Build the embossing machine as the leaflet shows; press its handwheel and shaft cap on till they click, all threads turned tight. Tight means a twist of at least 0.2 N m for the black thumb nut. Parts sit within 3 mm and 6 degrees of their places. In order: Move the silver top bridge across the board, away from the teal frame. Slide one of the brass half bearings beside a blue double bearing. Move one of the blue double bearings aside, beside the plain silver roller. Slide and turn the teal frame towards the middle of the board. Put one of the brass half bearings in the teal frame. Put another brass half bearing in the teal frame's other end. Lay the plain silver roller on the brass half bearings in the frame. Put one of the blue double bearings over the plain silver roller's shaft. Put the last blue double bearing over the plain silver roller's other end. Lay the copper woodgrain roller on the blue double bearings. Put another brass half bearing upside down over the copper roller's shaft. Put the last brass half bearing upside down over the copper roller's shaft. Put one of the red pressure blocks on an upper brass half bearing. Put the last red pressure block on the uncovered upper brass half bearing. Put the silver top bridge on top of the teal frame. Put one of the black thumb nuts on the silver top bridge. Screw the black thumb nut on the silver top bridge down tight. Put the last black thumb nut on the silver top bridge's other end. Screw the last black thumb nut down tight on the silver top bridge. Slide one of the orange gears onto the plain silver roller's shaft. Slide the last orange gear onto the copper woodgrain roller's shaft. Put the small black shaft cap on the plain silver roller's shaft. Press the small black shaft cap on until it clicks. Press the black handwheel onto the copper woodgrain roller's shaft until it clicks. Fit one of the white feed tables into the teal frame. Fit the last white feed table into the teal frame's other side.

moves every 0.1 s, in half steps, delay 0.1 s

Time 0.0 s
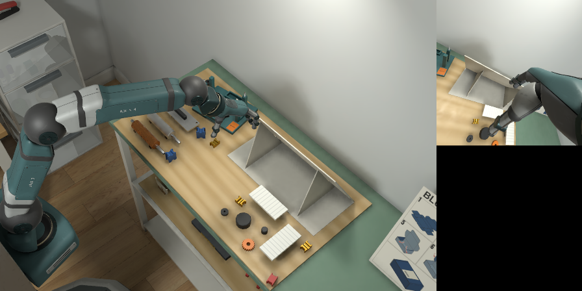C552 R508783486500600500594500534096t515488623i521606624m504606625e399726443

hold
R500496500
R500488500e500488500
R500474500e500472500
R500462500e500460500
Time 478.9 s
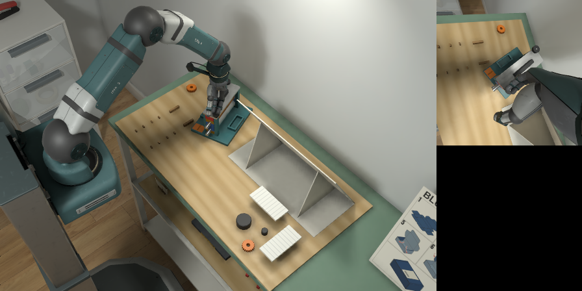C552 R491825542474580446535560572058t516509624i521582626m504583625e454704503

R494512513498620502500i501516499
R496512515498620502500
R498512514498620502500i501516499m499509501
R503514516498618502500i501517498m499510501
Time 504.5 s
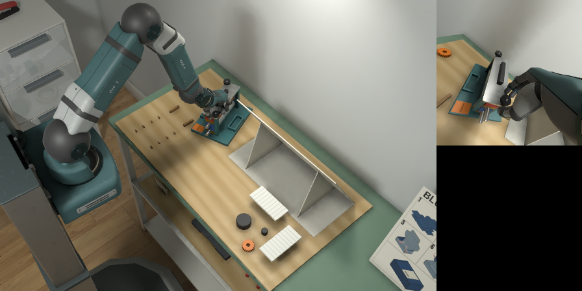C552 R494834547497600504576500565033t514523624i521571625m504571625e453700500

R496502503488474488500
R498502500488474486500
R498502500488474486500
R496504501489474486500i500499500
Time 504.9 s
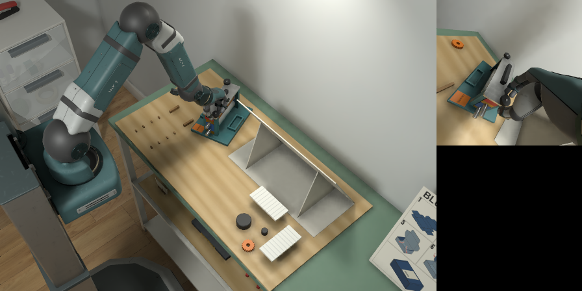C552 R494834547507600495562499579033t514523624i521571625m504571625e452700500

R496504499489474486500
R496506499489476486500
R496506499492484491500i500499500
hold
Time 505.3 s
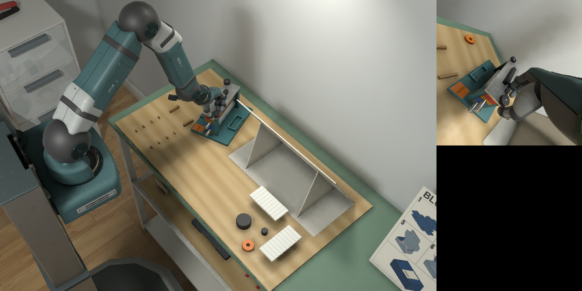C552 R494833547519598491547499588033t515523624i521571625m504571625e452700501

Rt501504500i501495500m500496500
hold
Ri501495500m500496501
Rt500503501i501494500m500496501
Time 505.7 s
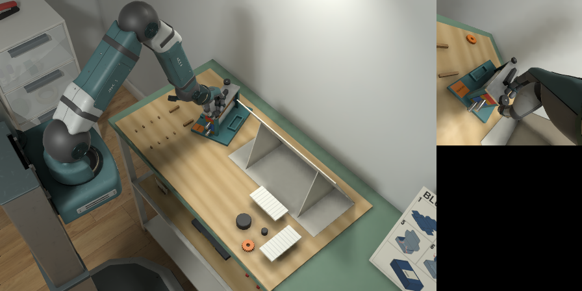C552 R494833547520597491546499589028t515526624i521570626m504568625e451700501

Rt500498500i500493499m500496500
Rt500498500i500492499m500494500
Ri500491499m500494500
Rm500495500
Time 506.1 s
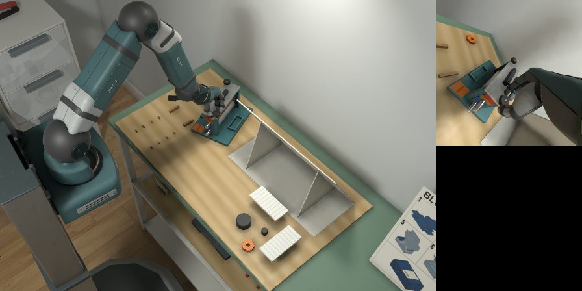C552 R494833547520597491546499589025t515525624i520568626m504562626e451700501

Ri501491499m500494500
Ri501490499m500499500
Rm500500499
R495508495i500489499
Ri500488498
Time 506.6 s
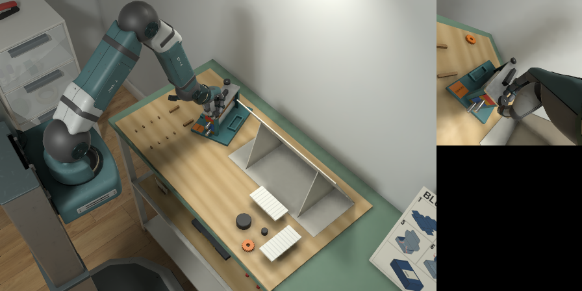C552 R495833547520597491546499589023t515524624i521565627m504559626e451700501

Ri500487498
Rt500508498i500488496m500498499
Rt502521495i500481493m500494498
Rt503531489i499474488m500490496
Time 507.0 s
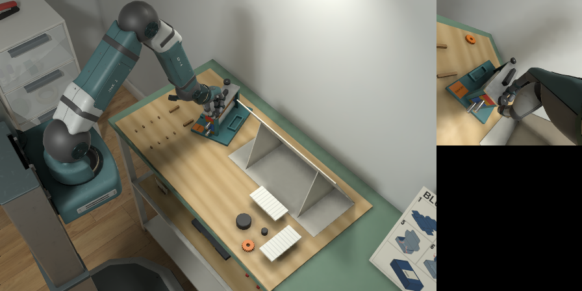C552 R495833547520597491546499589019t515525624i521561627m504558625e451700501

Rt504533488i499472487m500490496
Rt504533487i497471486m501490495
Ri498471487
Rt506533487i498472488
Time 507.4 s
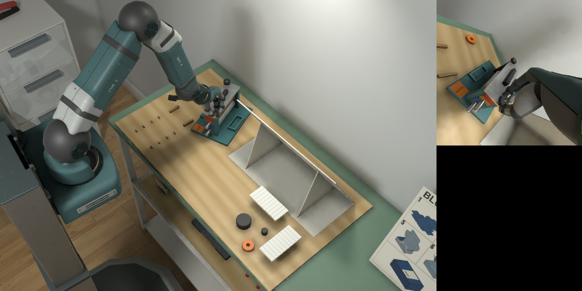C552 R495833547520597491546499589015t513527624i521559627m504556624e451700501

hold
hold
R495508495502512510500
R497508494507522515500
R497508494509526517500
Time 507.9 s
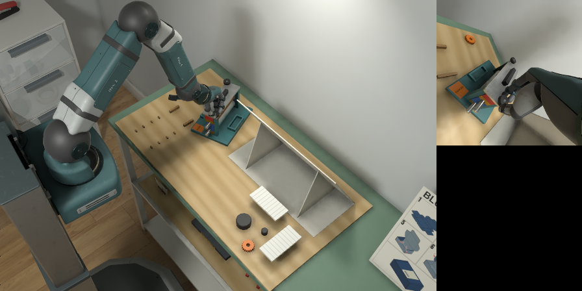C552 R495833547518598491548499587015t514528624i522559627m505556624e451699501

R497508494509526517500
R497506494509526517500t509533487i496472487
R495506495511526516500
R495506495511528516500
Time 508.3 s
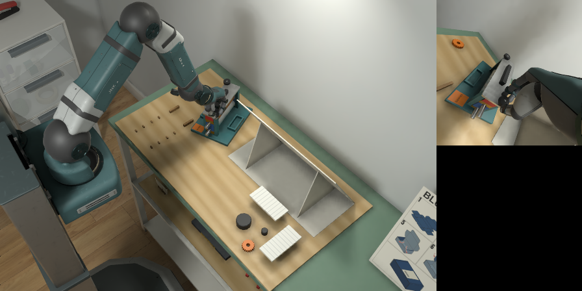C552 R495833547506600497563499577015t511528624i523558627m505557624e452700500

R495506495513528516500t512533487
R495506495512528514500
R495506497514526514500t514533487i496472486m500488495
R495506497514528514500
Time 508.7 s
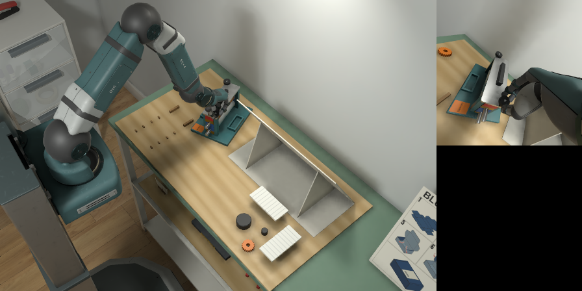C552 R495833547497600506577499564014t509529623i523559627m505557624e453700499

R495506497516528513500t516532487
R495504497516528512500
R495504497516526512500
R494504499511518506500t517532487m501490496
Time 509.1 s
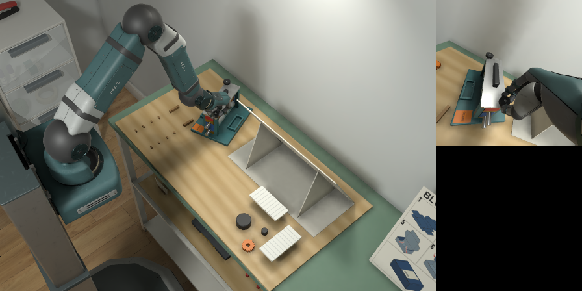C552 R495833547491598518587499549014t510529623i522559627m503556624e454700499

R494504501
hold
hold
Rt513525491i497477490m501493497
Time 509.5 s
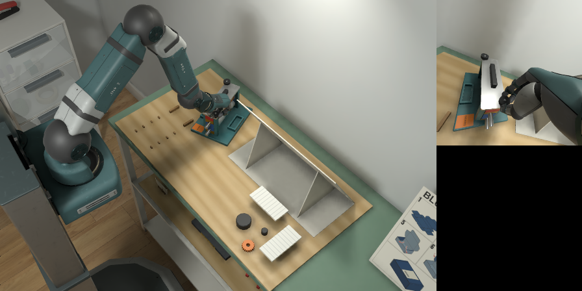C552 R495833546490597523591500542014t511529623i522560627m503556624e454700499

Rt505509498i499492497m500497499
Rt500499500i499501500m500501500
Rt500497500i499503500m500503500
Rt501495500i499504500m500504500
Rt503490500i500514498m500512501
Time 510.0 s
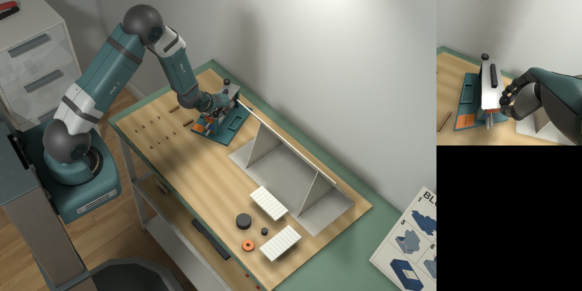C552 R495833547490597523591500542019t510527623i523563627m503559624e454700499

Rt504493500i498512497m501514501
Rt503499501i499506498m501513501
Rt502503501i499499500m501503501
Rm500498501
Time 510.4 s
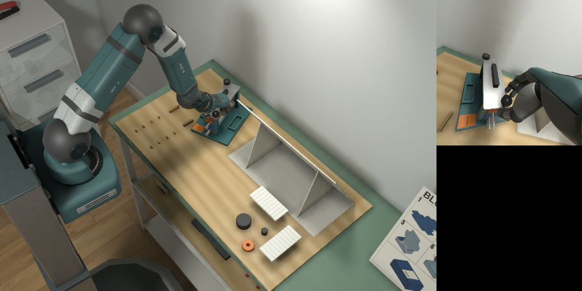C552 R494834547489597523591500542038t514520624i522573625m504574625e454701499

R502500500i500498500
Rm500498500
R500500500500500500500i500499500
hold
R498500502493490497500
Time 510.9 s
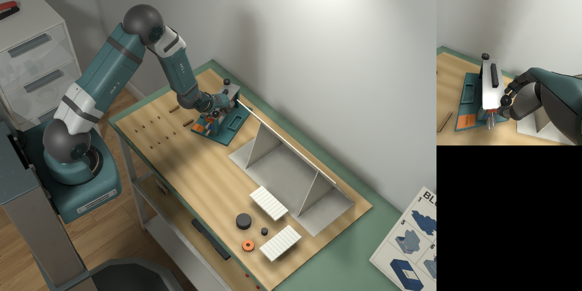C552 R494834547489597523591500542033t515523624i521571625m504571626e454701499

R499500504487480492500
R499500504484476490500
R498500502484474490500
R498500502484474488500
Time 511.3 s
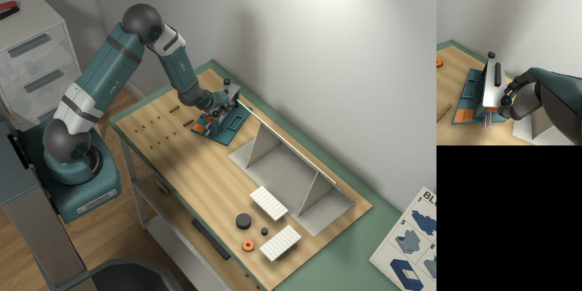C552 R494834547492599513584499554033t515523624i521570626m504571626e454700500

R498500502484474488500
R496500503486474488500
R496500503486474488500
R496502503488474488500
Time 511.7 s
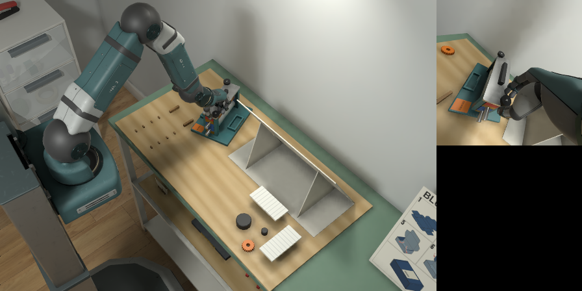C552 R494834547499600502572499569033t515523624i521570626m504571626e453700500

R498502500488474488500
R496504501488474486500
R496504501489474486500i500499500
R496504499489474486500
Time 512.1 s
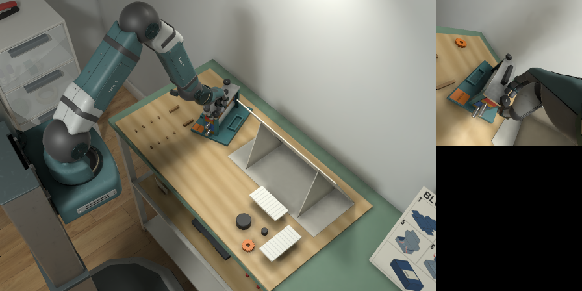C552 R494834547510599494558499582033t515523624i521571625m504571626e452700501

R496506499489476486500
R496506499492484491500
hold
Rt500505500i501495500m500494500
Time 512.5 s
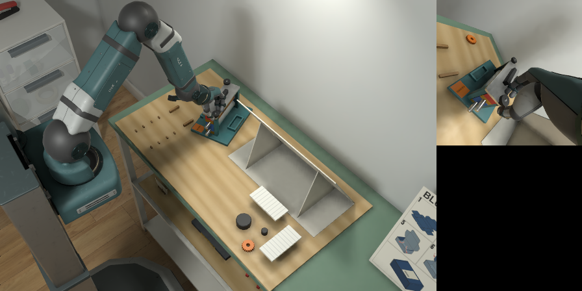C552 R494833547520598490546499589033t515523624i520570625m504571626e451700501

hold
Rt500505500i501494500m500494500
Rt500501500i501493500m500494500
Ri501492500m500494500
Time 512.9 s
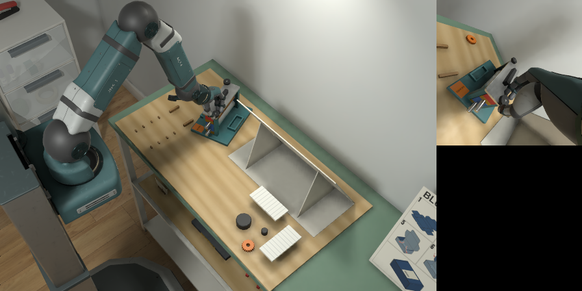C552 R494833547520598491546499589025t515526625i521569626m504564626e451700501

Ri500491499m500494500
Rt500501500i500489499m500494500
Ri500488498m500494499
Ri501488498m500499499
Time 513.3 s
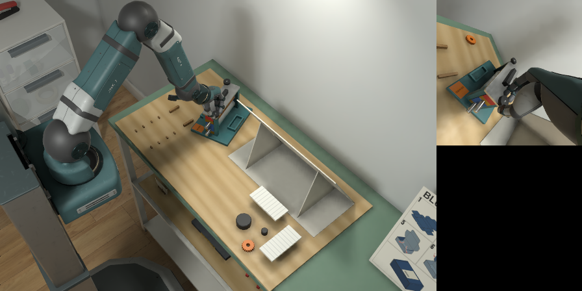C552 R494833548520597491546499589022t515525625i520566627m504557626e451700501

Ri501487498
hold
Rt500504499
R493510495498500502500t501517496i499485495m500496499
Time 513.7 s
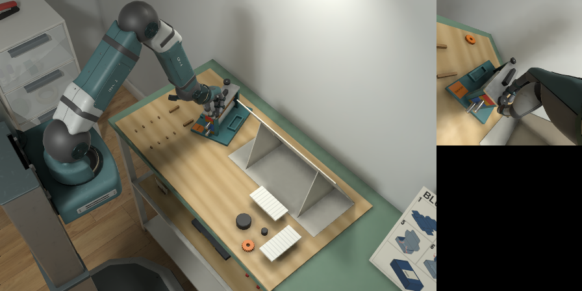C552 R495833548520597491546499589020t516524625i521562628m504557625e451700501

Rt502529490i499477490m501492496
Rt503536485i498471486m501489494
Rt503535486i498472487m501490495
hold
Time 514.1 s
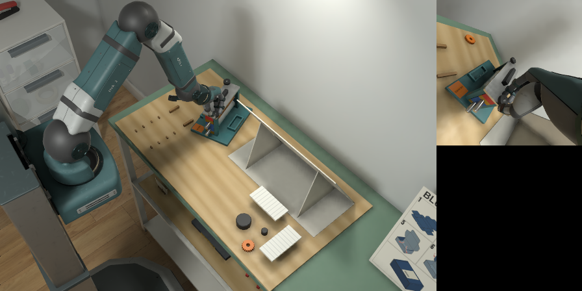C552 R495833547520597491546498589015t516528625i522560627m505554624e451700501

Rm500492496
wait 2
R495508497502510510500
R497508496505520515500
R497508496507526519500
R497508496509526517500
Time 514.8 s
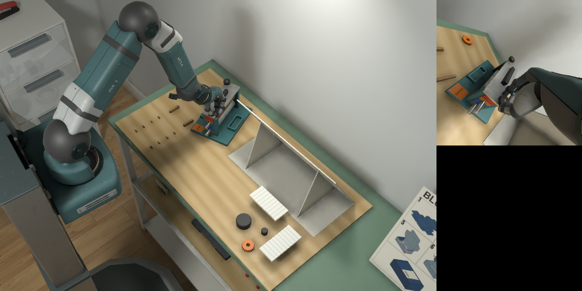C552 R495833547515599492552499585014t515528625i522560627m504555624e452700501

R497506496511526516500
R497506496511526516500
R497506496511526516500t508534486m501489495
R495506497512528514500
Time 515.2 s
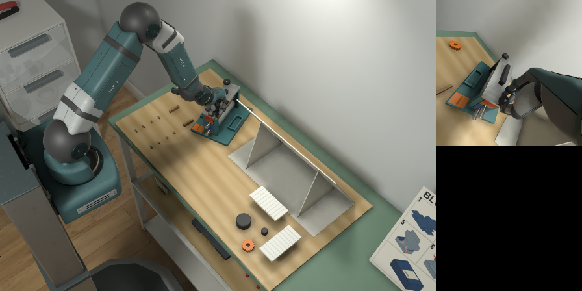C552 R495833547503600498567499574014t511528624i523559627m504556624e452700500

R495506497514528514500t511534486
R495504497514528514500
R495504497514526514500
R496506499516526512500t514533487
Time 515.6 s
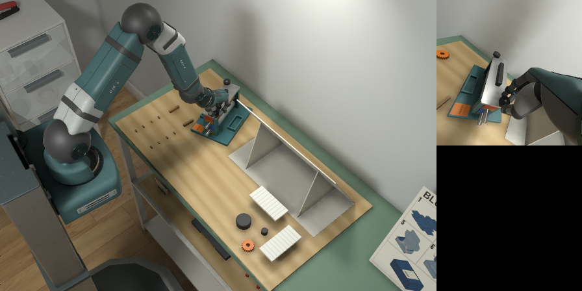C552 R495833547495600508580499560013t509529624i523558627m504557624e453700499

R496506499518528511500t516533487
R495504497518526511500
R496504499512518508500t518533486m501487495
hold
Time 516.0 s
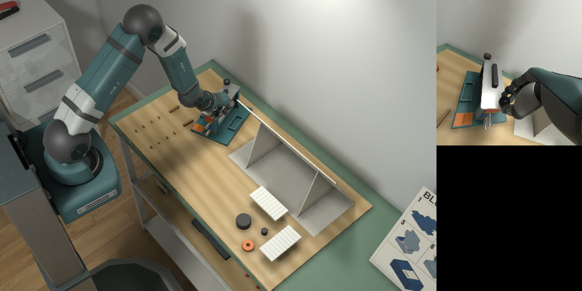C552 R495833547490597521589499545012t507530623i523558627m503557624e454700499

R494504503t519533486i496474487
hold
Rt515525491i496479491m502491496
Rt506509499i499492498m501497499
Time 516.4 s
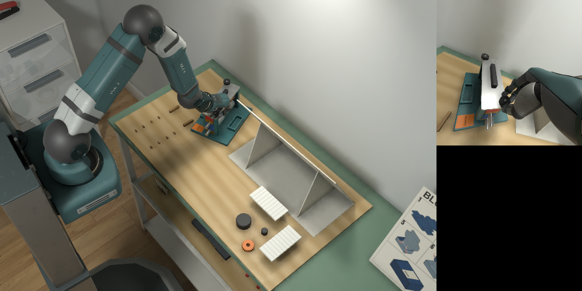C552 R495833547490597523590500543012t508531623i523559627m503556625e454700499

Rt500499500i502500500m500501500
Rt500497500i504501500m500503500
Rt501495500i502504499m500504500
Rt505489500i500513498m500513500
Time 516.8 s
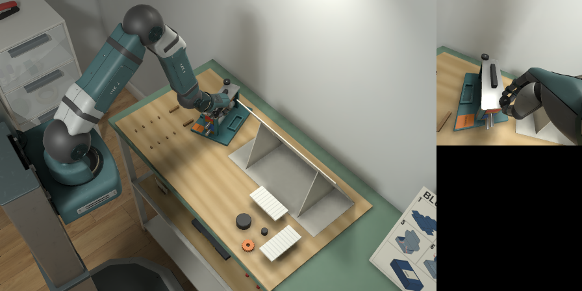C552 R495833547490597523590499543017t507529623i523562627m503559625e454700499

Rt506492500i499511498m500514500
Rt506498501i498506499m502510500
Rt504502501i499500500m501502501
R502500498i499498500m501498500
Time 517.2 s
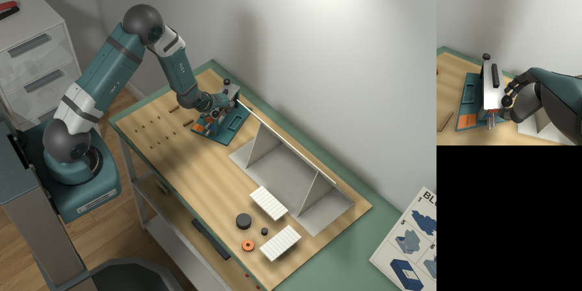C552 R494834547489597523591500542038t513520624i522572625m503573625e454701499

Rt501502500m500497500
hold
R500498502
hold
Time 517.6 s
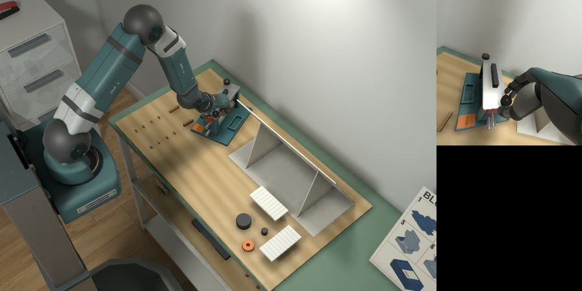C552 R494834547489597523591500542033t515523624i521571625m504571625e454701499

R498500500493490497500
R498500500487480492500
R498500502484476490500
R498500502484474490500
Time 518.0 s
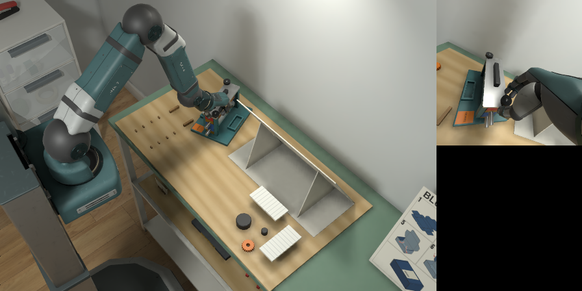C552 R494834547491598517586499550033t515523624i521571625m504570625e454700499

R496500503484474490500
R496500503484474488500
R498500502486474488500
R498500502488474488500
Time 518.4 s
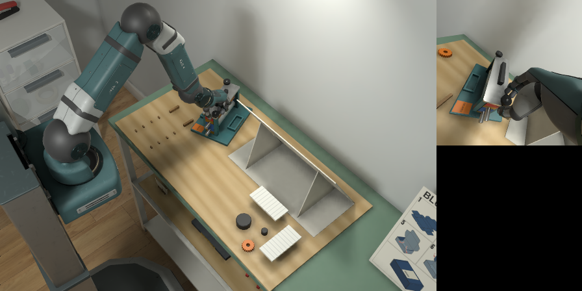C552 R494834547497600504575500566033t515523624i521571625m504570625e453700500

R498502500488474488500
R496502501488474486500
R496502501488474486500
R496504501489474486500
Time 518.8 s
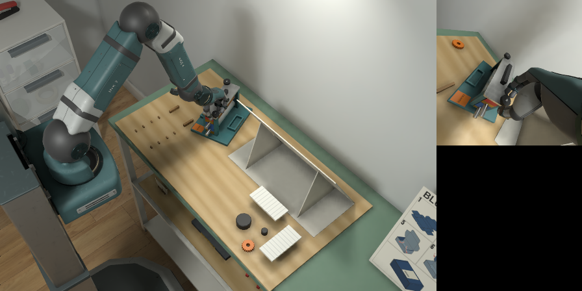C552 R494834547507600495561499579033t515523624i521571625m504570625e452700500

R496504501489474486500
R496504499489476486500
R496504499494486491500
R498506498497494496500
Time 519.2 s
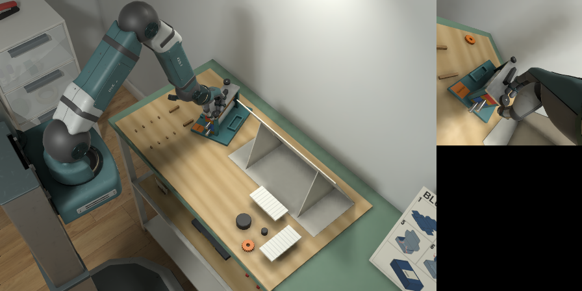C552 R494833547519598491547499588033t515523624i520571625m504570625e451700501

Ri501499500
Rt500504500i501496500m500496500
hold
Rt500504500i501496500m500496500
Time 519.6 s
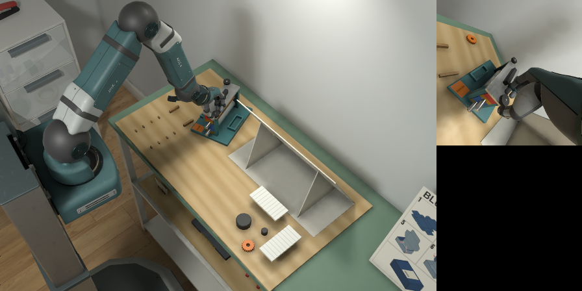C552 R494833547520597491546499589029t515525624i521570625m504568625e451700501

Rt500504500i500495500m500496500
Rt500499500i500495500m500496500
Ri500494500m500495500
Ri501493499m500495500
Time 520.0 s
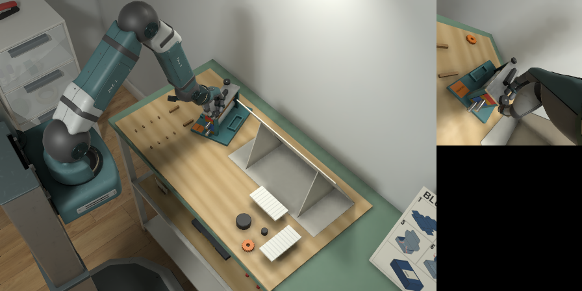C552 R494833547521597491546499589025t515526624i520569626m504563625e451700501

Ri501492499m500495500
Ri501491499m500495500
Rm500495500
Ri500491499m500499500
Ri500490499m500501500
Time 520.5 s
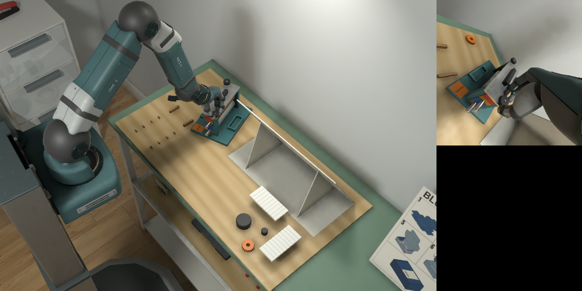C552 R495833547521597491546498589022t515525624i521566627m504557626e451700501

Ri500490499
Ri500488499
Ri500487498
Rt500507499i500488496m500497499
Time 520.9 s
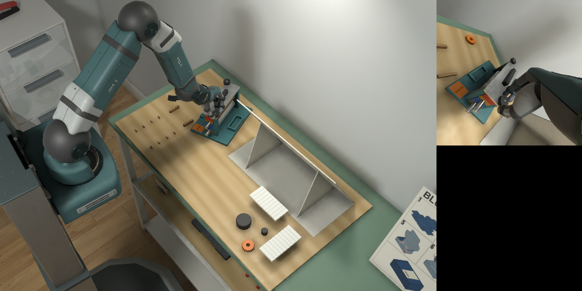C552 R495833547521597491546498589021t515524624i521563628m504558626e451700501

Rt502520495i500481493m501493497
Rt503531489i499475488m501490495
R493508495t503534486i499472487m501490495
Rt502533487m500492496
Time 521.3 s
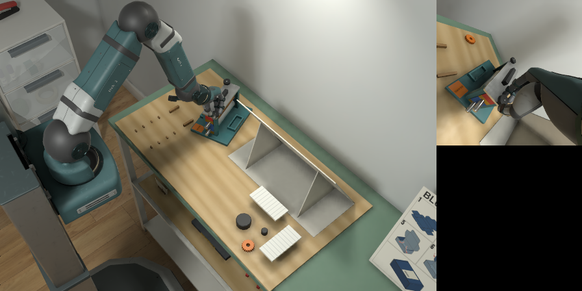C552 R495833547521597491546498589015t516527624i522561627m504554624e451700501

Rt502532487
hold
hold
R495508497502512510500
R497508496507522517500
